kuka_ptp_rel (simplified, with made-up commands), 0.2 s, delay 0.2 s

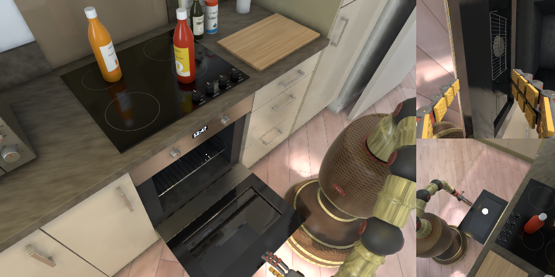R joints -30 92 23 49 119 -64 74, 558 54 73, 13 -83 -54, 8 -53 84, 90. Torso joints 137. Camera 963 164 1394, -32 -53 -78, -86 51 0

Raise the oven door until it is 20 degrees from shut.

PTP_REL {A1 -0.05, A2 2.40, A3 -1.07, A4 -2.05, A5 0.32, A6 -0.39, A7 -0.67}
